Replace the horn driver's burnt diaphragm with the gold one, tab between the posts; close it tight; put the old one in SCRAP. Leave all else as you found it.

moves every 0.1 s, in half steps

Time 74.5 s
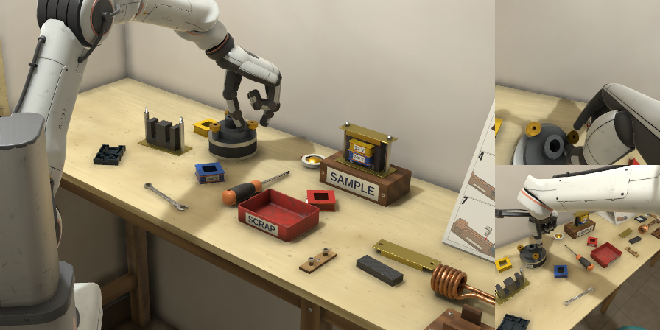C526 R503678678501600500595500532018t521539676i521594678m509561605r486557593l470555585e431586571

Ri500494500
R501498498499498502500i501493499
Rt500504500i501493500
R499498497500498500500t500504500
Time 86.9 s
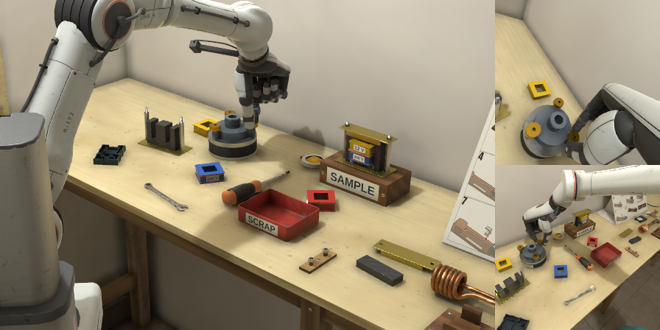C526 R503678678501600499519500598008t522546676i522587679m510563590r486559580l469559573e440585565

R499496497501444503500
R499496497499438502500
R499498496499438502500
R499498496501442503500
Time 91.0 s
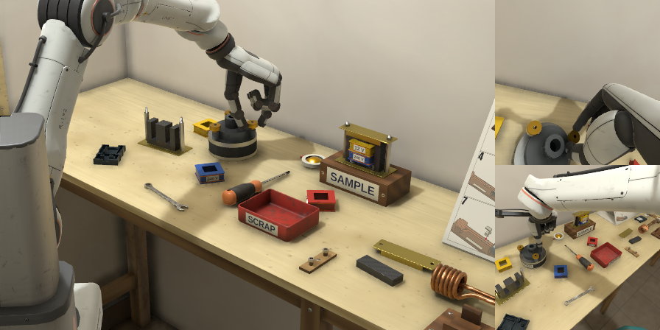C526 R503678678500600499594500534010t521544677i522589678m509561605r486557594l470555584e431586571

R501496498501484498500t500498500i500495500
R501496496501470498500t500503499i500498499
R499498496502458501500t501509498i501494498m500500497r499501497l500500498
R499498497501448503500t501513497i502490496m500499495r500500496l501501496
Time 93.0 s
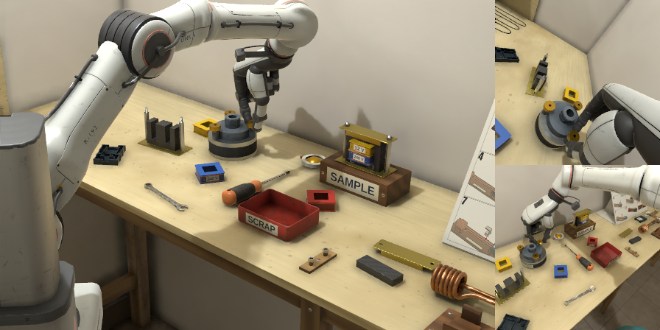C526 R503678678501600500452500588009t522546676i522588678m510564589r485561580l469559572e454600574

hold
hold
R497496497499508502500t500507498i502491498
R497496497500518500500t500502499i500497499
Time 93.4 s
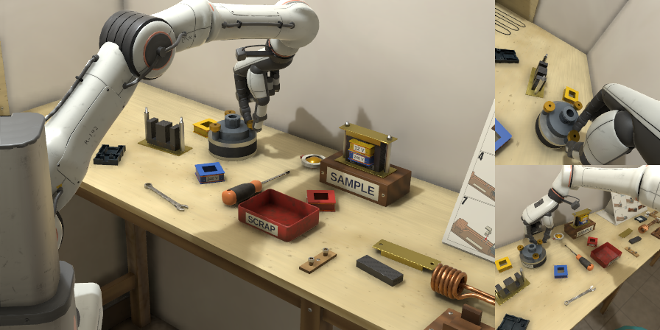C526 R503678678500600499456500590009t521546676i522588678m510564589r485561579l469559572e454600574

R499496497500540500500t501499500i500501500
R499494497502562501500t501499500
R499494497503566499500t501498500i500502500
R497494497501560498500t501498500i500502500
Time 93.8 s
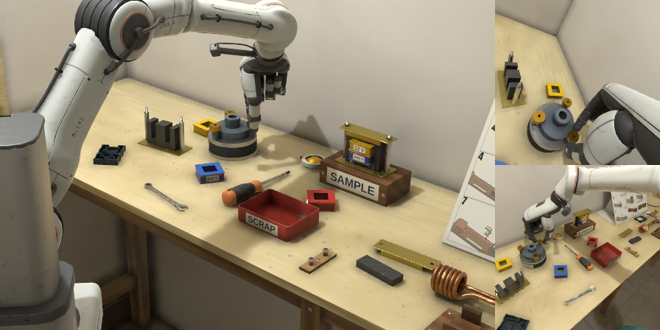C526 R503678678499600499497501600012t521544676i522590678m510564589r485561579l469559572e447591568

R496496499501558498500t501496500i500504500
R498496499501554498500t500495500i500503500m500499502r500499501l500499501
R498496499501548498500m500497505r501497504l501498505
R499498497501546498500m499499508r500498504l502496506
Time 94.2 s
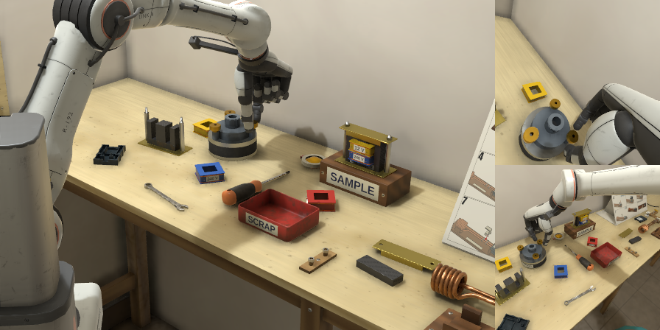C526 R503677678498600500536501593018t522539676i522594678m510562593r486559582l469557575e439585564

R496498499499544497500m499499506r500498509l501498507
R496498499499544497500m500500504
R496498499499544497500m500500503r500499504l501500503
R498498499501544498500m500500503r500500503l501500502
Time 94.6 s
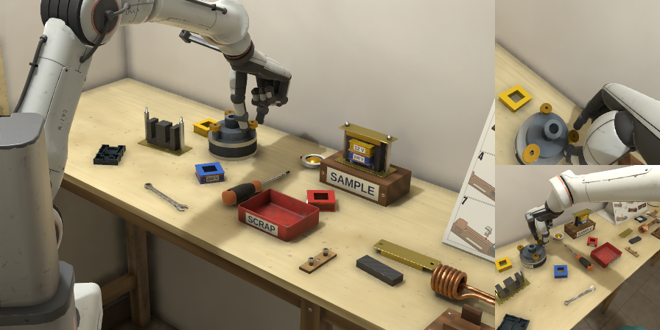C526 R503678678498600500565501576018t522539676i522594678m509562598r486558589l470556581e435583564

R498496499501544498500m500500503r500500503l501500502
R496498499499550497500m500500503r500500503l500500503
R498498499499556497500m500500503r500500503
R497498501499552497500m500500503l500500502
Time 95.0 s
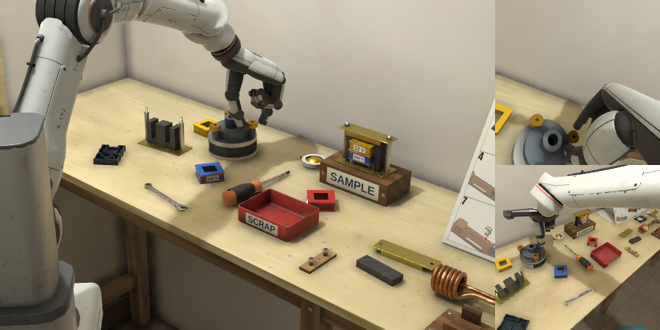C526 R503677678499600501589500546018t522539676i522594678m509561602r486558593l469555584e432584567

R498502499499540497500m500500503l501500501
R498502499498524499500m499500503
hold
hold
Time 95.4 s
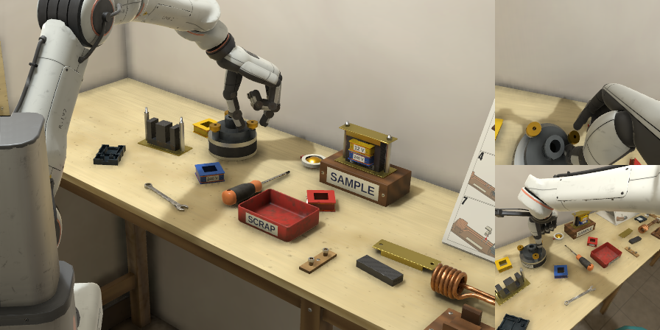C526 R503678678500600500595500532018t522539676i522594678m509561605r486558594l470555585e431586571

Ri499500500m500501501
Rt500504500i500496500
hold
Rt500504500i500495500
R501496498500498500500t500504500i500495500
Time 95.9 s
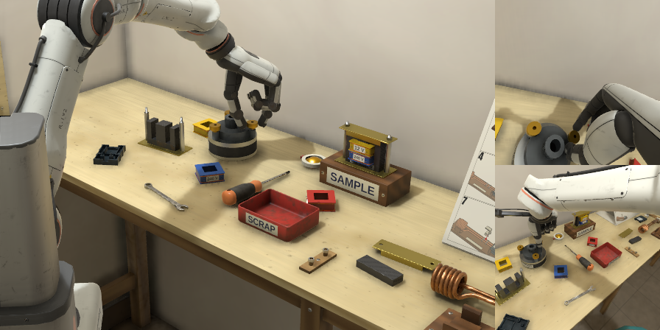C526 R503678678500600500595500533012t522543676i522590678m509562606r486558594l470555585e431586571

Ri500495500
R499498496501496498500t499500500i500494500
R499498496501482498500t500501499i500498499
R499498497500468500500t500506498i501494498m500500498r500500498l500500498
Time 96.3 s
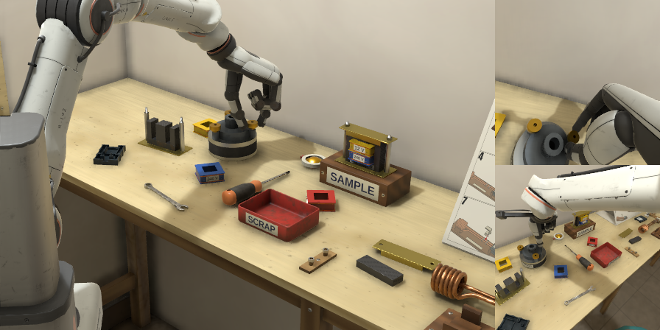C526 R503678678500600500591500542010t522543676i522587678m509562606r486558594l470555585e431586570

R499498497500458500500t501511497i502489496m500499495r500500496l501500496
R499498497500450500500t501512497i502488496m500499495r500500496
R499496497502446501500m500500495r500500496l501501496
R499496497502450501500m500500495r500500496l501501496
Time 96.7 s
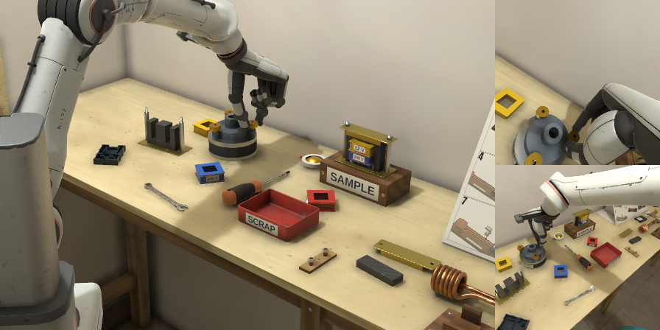C526 R503678678500600499569501572008t522545676i522587678m509562600r486558589l470556580e433584565

R499496497502454501500t500510498r500500496
R499496497502454501500m500500496r500501496l500501497
R499496497502454501500m500500496r500501496l500501497
R499496496502454501500
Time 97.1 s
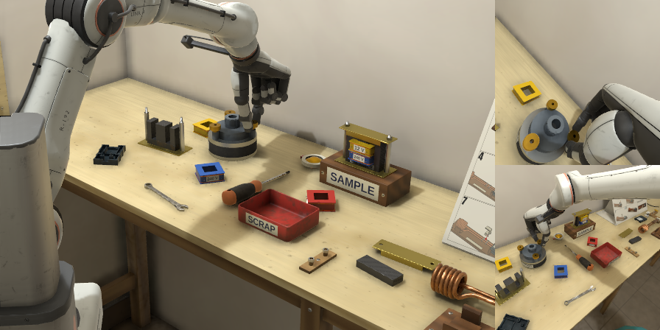C526 R503678678501600499541501591008t522546676i522587678m509562594r486558584l470557575e436584564

R499496497501454503500t500510497m500500496r499501496l500501497
R499496497501452503500
R499496497501448503500i501487496m500501497r499501497l500501498
R499496497502442501500
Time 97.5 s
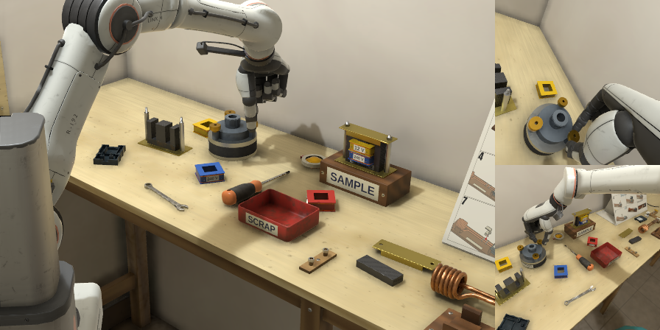C526 R503678678501600499504501600008t522546676i522587678m509563591r486559580l469559573e442587566

R499496497501438503500m500502498r500502499l500501499
R499496497501438503500
R499496496501444503500
R499496496499456502500
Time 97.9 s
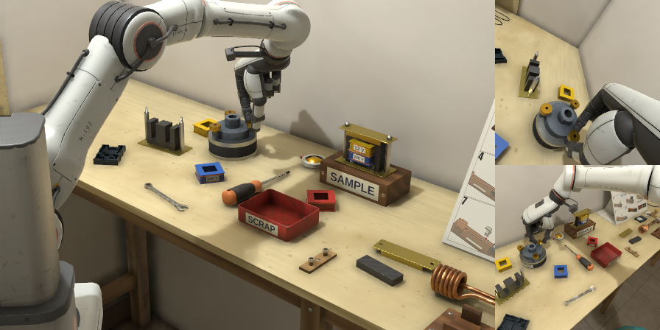C526 R503678678501600500462500592009t521546676i522588678m509564589r486560580l469559572e451596571

R499496497499468502500
R499496497499484502500
hold
hold
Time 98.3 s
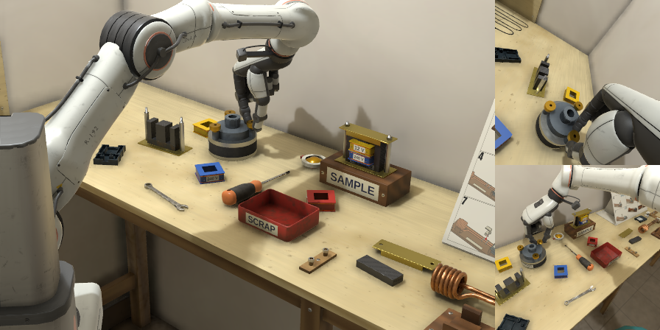C526 R503678678500600500452500588009t521546676i522587678m509564589r486560580l469559572e454601574

R499496496499508502500t501507498i502490497r500501499
R499496496500518500500t500502499i500497499r500500499
R499496497500540500500t500499500i500501500r500499500
R499494497500562500500r500499500
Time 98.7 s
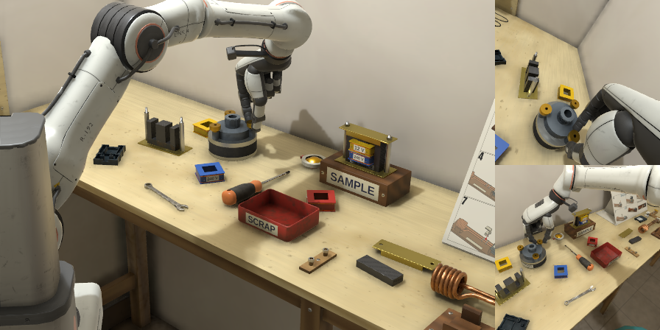C526 R503678678499600499473501596011t521545676i522589678m509564589r486560580l469559572e452596572

R499494497503566499500t501498500i500501500
R499494497503562499500t501497500i500502500r500501500
R499496497501558498500t501496500i500503500
R499496497501554498500t500497500
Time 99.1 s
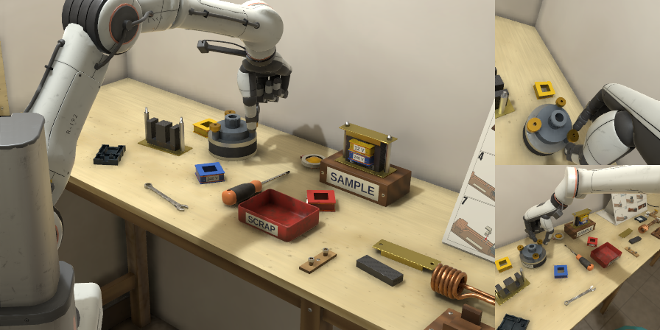C526 R503678677499600499518501598016t522542676i522592678m509564589r486561580l469559572e442587565

R496496499501548498500m500498504r500499502l501498503
R496496499501546498500t500498501m500499505r500499505l500498505
R496496501499544497500i500501500m500498511r500498505l501497508
R498496499499544497500m500500507r500498509l501498507
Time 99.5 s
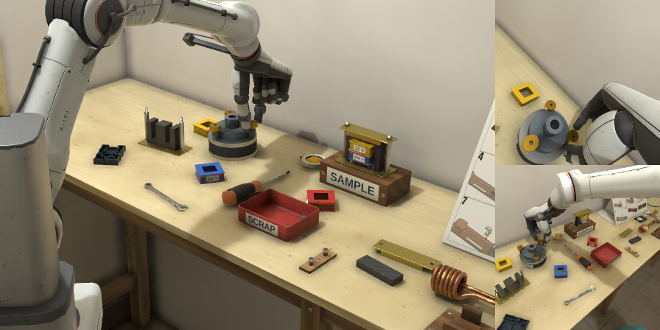C526 R503677677499600499550501586018t521539677i522594678m509562597r486559585l469556579e437584564

R498498499501544498500m500500504l501500504
R497498501501544498500m500500503r500499507l501500502
R496496501499544497500r499500503l500500503
R496498499499550497500m499500503r499500502
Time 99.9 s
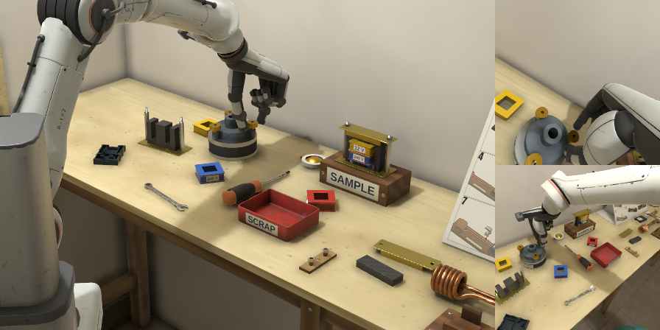C526 R503677677499600500577501564018t521539677i522594678m509562601r486557593l469556583e433583565

R498498499499558497500m499500503l500500502
R500498500499554497500m500500503r500500501
R498500499499540497500m500500503
R498500499499524497500
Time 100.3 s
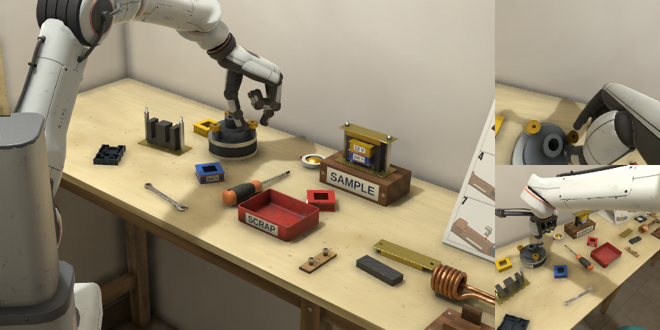C526 R503678677500600500594500534018t521539677i522594678m509562605r486557594l469556584e431586570

hold
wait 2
Rt500502500i499499500
R498500499t500506500i500494500
R498500499500498500500
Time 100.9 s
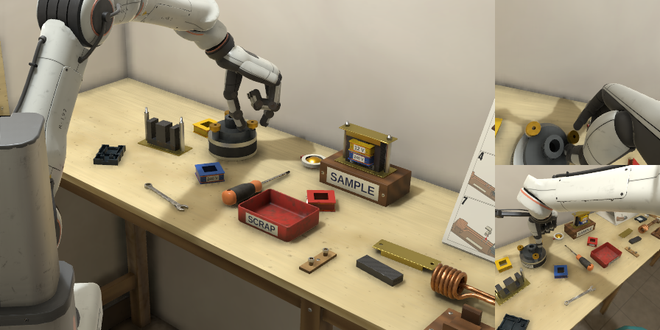C526 R503678678501600500595500532015t522541677i522593679m509562605r486557594l469556584e431586571

Rt500505500i500493500
Rt500501500i500494500
R501496496502498501500i501494500
R499496497502494501500t500505498i501495498m500500499r500500499
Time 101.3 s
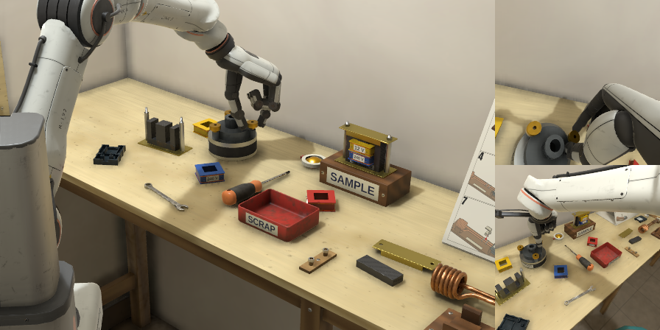C526 R503678678500600500594500534010t521543677i522587679m509562605r486557594l469556584e431586571

R499498497500484500500t500511497i501492497m500500496r500500496l501500497
R499498497500470500500t501515496i502488495m500499495l501501496
R499496497500456500500i502487496m500500495r500500496
R499496497500450500500m500500495r500500496l501501496
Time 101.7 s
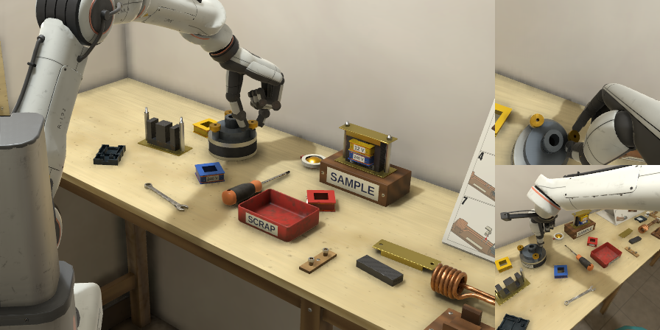C526 R503678678500600499585500553007t522546676i522587678m509561601r486557590l470557580e432584568

R499496497502448501500m500500496r500500496
R501496498502448501500m500500496r500501496l501501497
R501496496502452501500t500512497m500500496r500501496l500501497
R501496496502456501500
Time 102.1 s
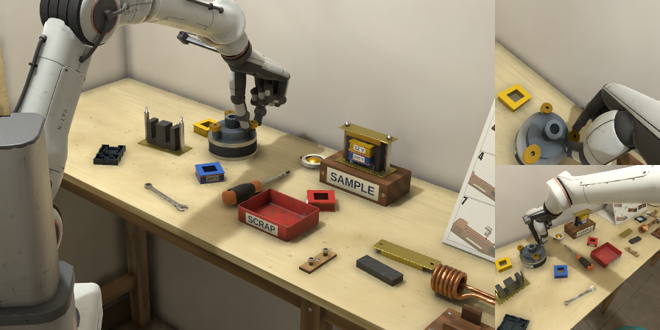C526 R503678678501600499559501581007t522546677i522587678m509562595r486558585l470558576e435583564

R501496498502456501500m500500496r500501496l500501497
R501496498501454503500m500500496r500501496l500501497
R501496496501454503500
R501496498502454501500m500501497r499502498
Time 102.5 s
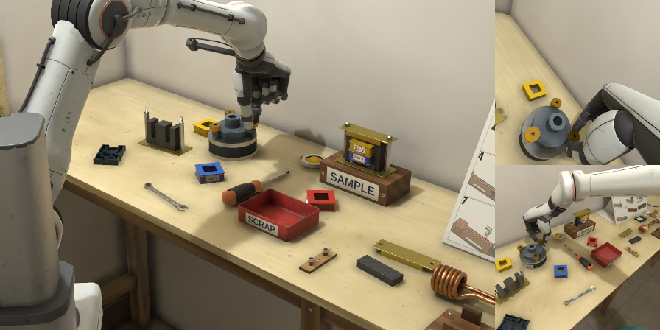C526 R503678678501600499528501596007t522546677i522587678m509562591r486559581l469559573e439585565

R501496498502448501500
R501496498501440503500
R501496498501438503500
R499496497501440503500
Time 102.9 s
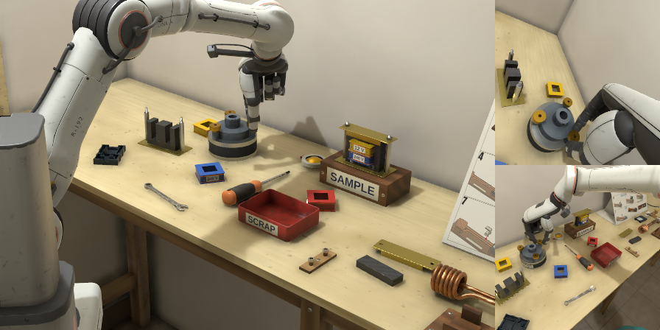C526 R503678678501600499486501599008t522546677i522587678m509563589r486560580l469559573e447591569

R499496496501446503500
R499496497499456502500
R501496498499468502500
R499496497499482502500
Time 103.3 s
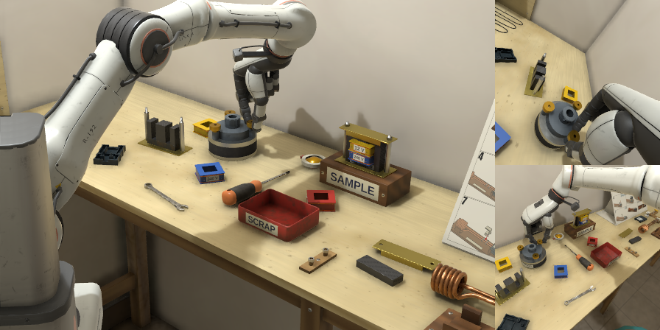C526 R503678678501600500454500589008t522546677i522587678m509563589r486560580l469559573e454600574

hold
hold
hold
R499496497500508500500t500506498i501493498
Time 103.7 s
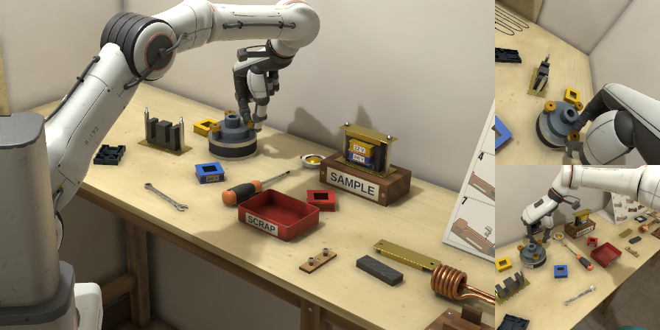C526 R503678678500600500452500587008t522546677i522587678m509563589r486560580l469559573e455601575

R499496496500520500500t501500500i500499500
R499494496500542500500t500499500i500501500
R499494497500562500500t501498500i500501500
R499494497501564498500t500498500i500502500
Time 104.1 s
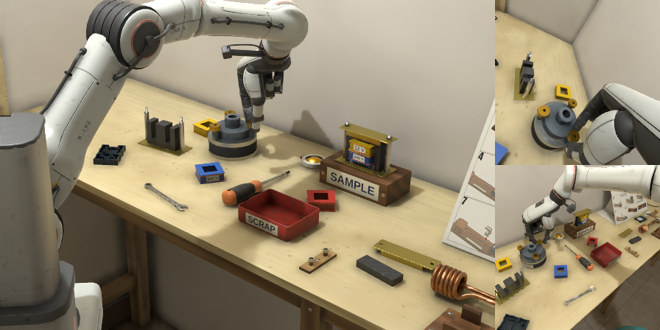C526 R503678678499600499480501598011t522544677i522590679m509563589r485560580l469559573e449593570

R499494497503560499500t500497500
R499496497501558498500t500495500i499505499m500501505r500500504l501498503
R497498497501554498500i499504499m500499506r500498505l501496505
R496498499501548498500t500497500m500498511r501496506l501497507
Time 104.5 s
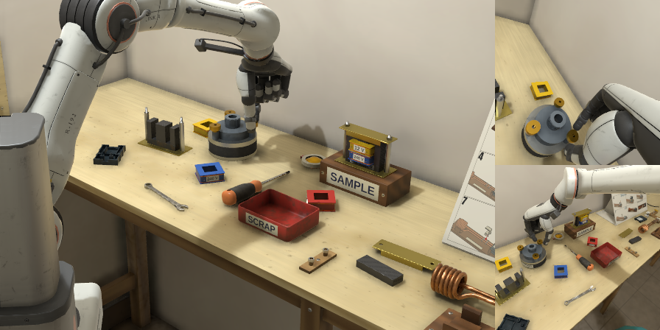C526 R503678677499600500523501597018t522540677i522594678m509563593r486559583l469557575e441586565

R498496499501544498500m500499505r500498507l500499504
R496496499499544497500i500499500m500500503r500499506l501500503
R496498499499544497500m500500503r500501505l501500502
R496500501501544498500r500500503l501500502
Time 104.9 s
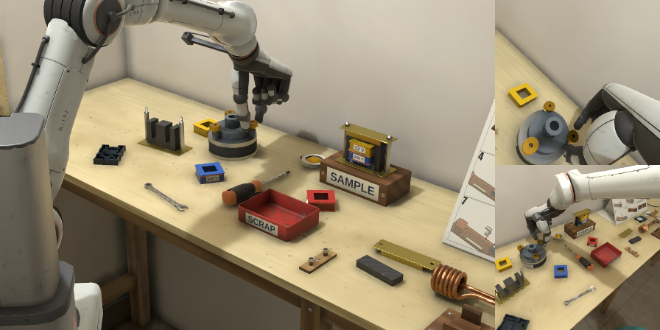C526 R503677677499600500554501584018t522539677i522595678m509561599r486557591l470556581e436583564

R498498499501544498500r500500503l500500503
R498496499499544497500m499500503
R498498499498550499500m499500503l500500503
R498500499498558499500m499500503
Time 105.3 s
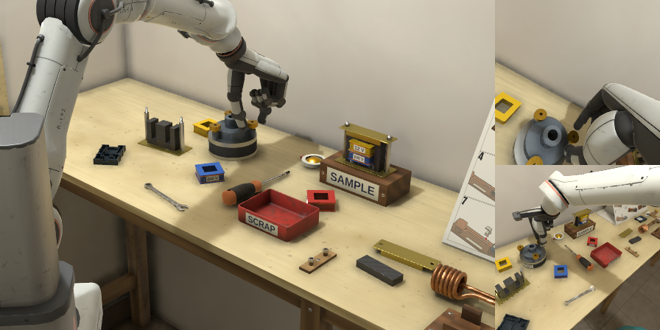C526 R503677678498600501580501560018t522539677i522595678m509561603r486557594l469556584e432584566

R498500499499554497500m500501503
R498502499497540497500m500501502
R499500497497524497500
R499500497
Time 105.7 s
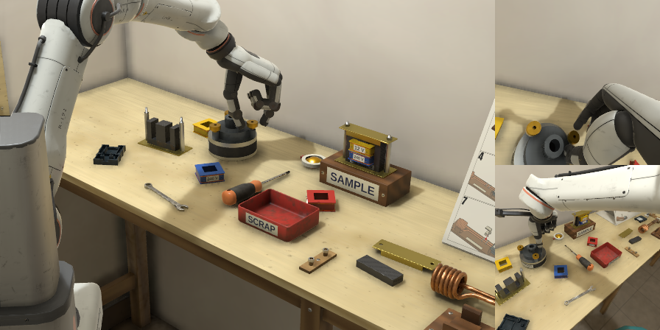C526 R503678678500600500595500533018t522539677i522595678m509561605r486557594l469556585e431586571

hold
hold
R498498499500500500500
hold
Rt500504500i500497500
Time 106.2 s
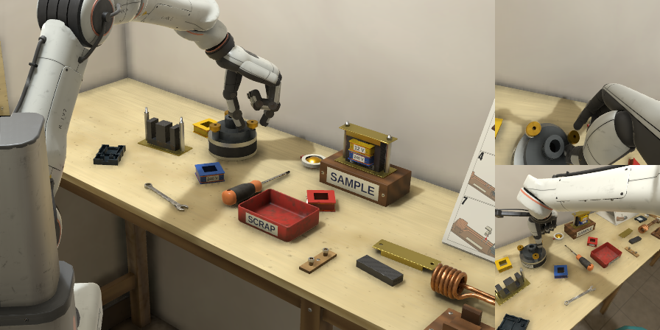C526 R503678678500600500595500532018t522539677i522595678m509561605r486557594l469556585e431586571

Rt500505500i500496500
R499498497500498500500t500505500i500496500
Rt500504500i500495500
Rt500504500i500495500
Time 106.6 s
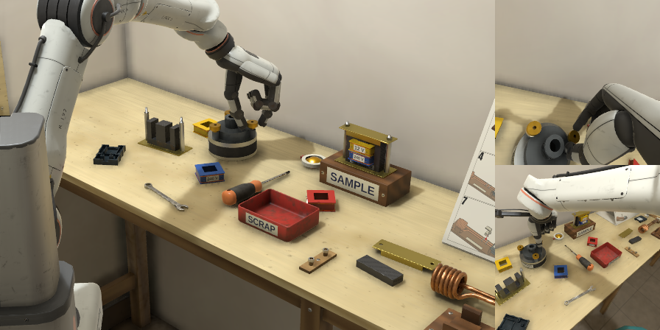C526 R503678678500600500594500533011t522544677i522590678m509562605r486557594l469556585e431586571

R501498498500498500500t499500500i500495500
R501498498500494500500t500501500i500499500
R499498497502482501500t500506498i500495498m500500498r500500499l501500498
R499498497502468501500t501512497i501491497m500499495r500500496l501501496
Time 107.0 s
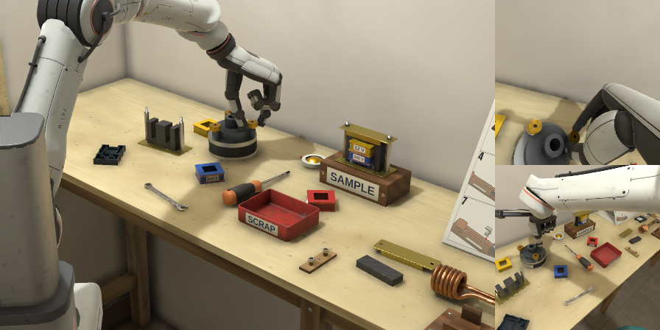C526 R503678678500600500592500539009t522544677i522588678m509562605r486557594l470556584e431586570

R499498496500456500500t501513496i502488496
R499498497500450500500m500500495r500500496l501501496
R501496498502448501500t500512497m500500495r500500496l501501497
R501496496502450501500r500500496l501501497
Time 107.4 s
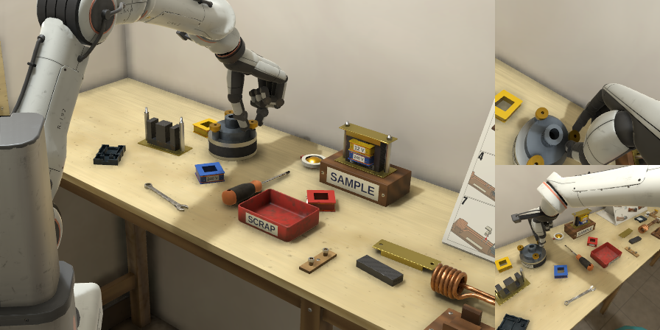C526 R503678678500600499572501569007t522546676i522587678m509562599r486557588l470557579e433584565

R501496496502454501500m500500496r500501496l500501497
R501496498502456501500m500500496r500501496l500500497
R501496498502456501500m500500496r499501496l500501497
R501496496502454501500m500500496r499501496l500501497
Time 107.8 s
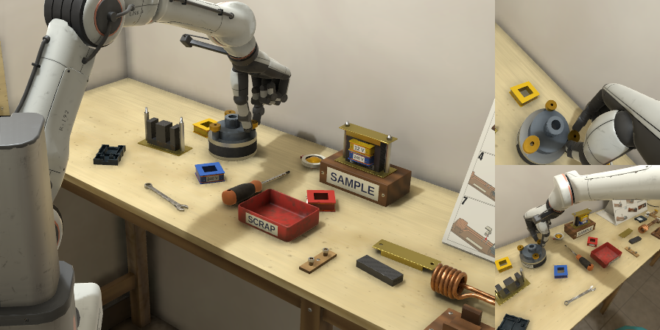C526 R503678678500600499545501589007t522546676i522587678m509562594r486558583l470558575e437584564

R501496496502452501500
R501496498502452501500m500501497r500502498l500501498
R501496498501450503500
R501496498501442503500m500502498r500502499
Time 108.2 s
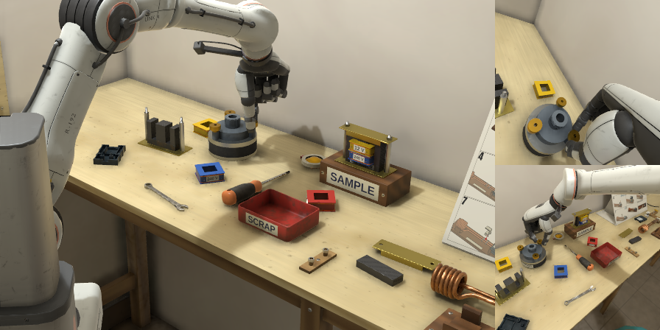C526 R503678678501600499509501600007t522547676i522588678m509562590r486559580l469560573e442587566

R501496498501436503500
R501494498501442503500
R501492498501454503500
R499490497499462502500
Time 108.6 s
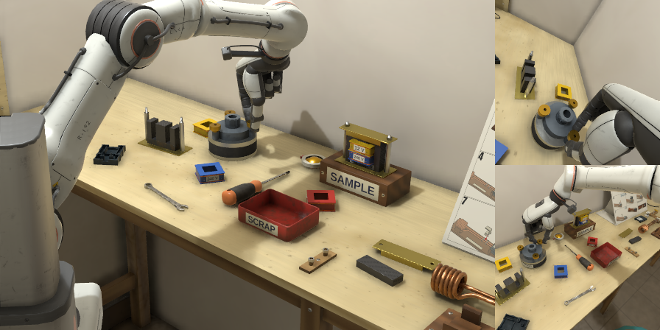C526 R503678678501600500468500595008t522546676i522588678m509564589r486560580l469560573e451595571

R499490497499466502500
R499490497499476502500
hold
hold
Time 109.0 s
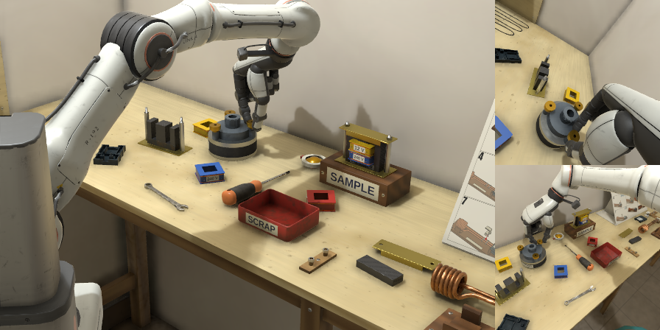C526 R503678678500600499452500587008t522547676i522588678m509564589r486560580l469560573e455601575

R499494497502508501500t499510497r499501499
R499498497502520501500t500504499i501495499r500501500
R499496497500542500500t501500500i500501500r500499500
R499496497500562500500t501499500r500499500
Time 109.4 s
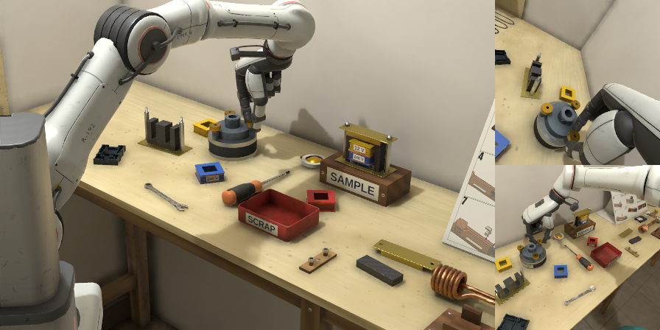C526 R503678678499600500467500594009t522546677i523589678m509564589r486560580l469560573e451596572

R499496497501564498500t500499500i499502500
R499496497501560498500t501498500i500502500
R497498497501558498500t501496500i500503500
R497498497501552498500t500494500i500503500m500498507r500499506l501497504
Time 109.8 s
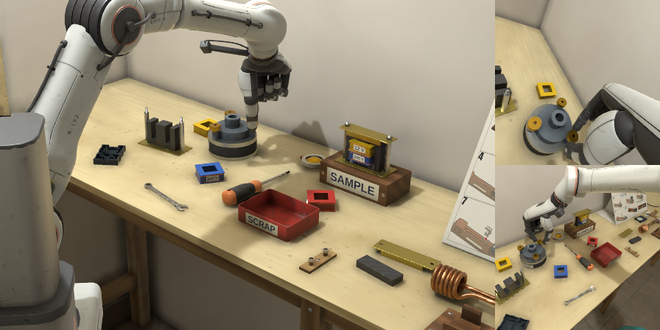C526 R503677677499600500514500599013t522543677i522592678m509564589r486560580l469560573e442587565

R496498499501546498500t499496500i499502500m500499506r500499505l500498504
R496500499499544497500m500499506r500498510l501497508
R496500499499544497500m499500509l501499504
R496498499499544497500r500499506l500500502
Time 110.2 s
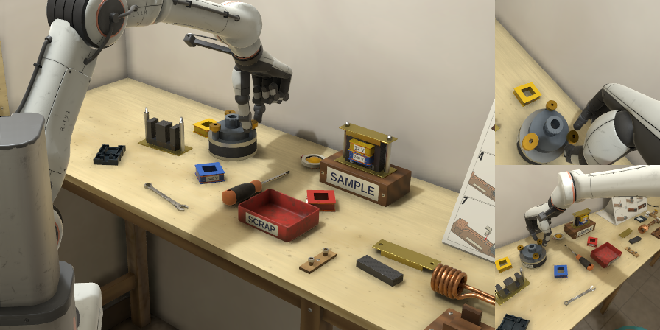C526 R503677678499600500547500588018t522539677i522594678m509562597r486557590l469556580e437584563

R496500499499544497500m500500507r500500503l500500502
R498500499499544497500r500500503l501499504
R499500497498544499500m500500503
R497500497498550499500
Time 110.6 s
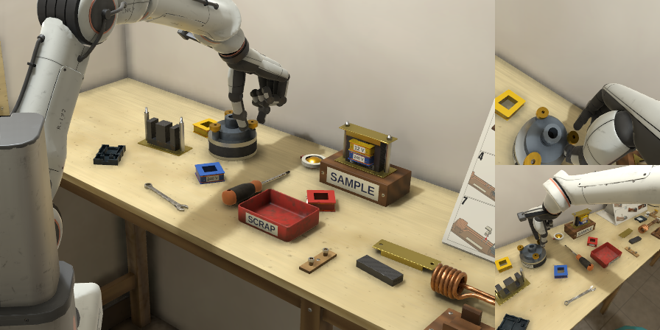C526 R503677678499600500574501567018t522539677i522594678m509561604r486557594l470555583e433583565

R499500497499558497500l500500501
R498502499499552497500
R498504499496538499500
R501504498496522499500
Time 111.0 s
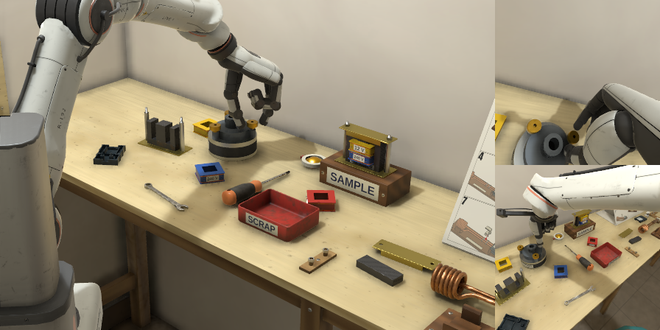C526 R503677678499600501593500536018t522539677i522594678m509561605r486557594l470555584e431586570

hold
R499500497498502499500
hold
Rt500501500i500499500
